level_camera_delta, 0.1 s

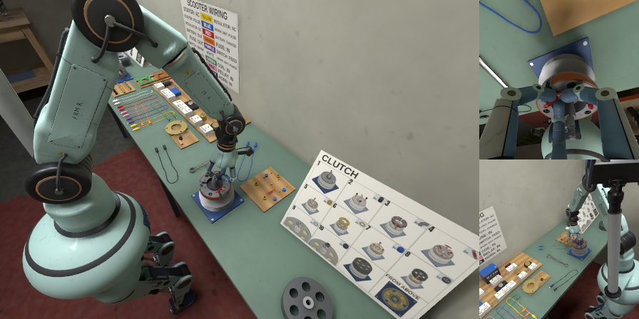R -76 630 504, -17 98 -5, -22 -9 -97, 8, tips 0 -14 132, 10 6 131, -9 5 132. Base. Camera 736, -1 73 68, 100 2 0

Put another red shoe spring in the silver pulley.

R501501500496500495497t500503498i499498499m501498499 B500500500
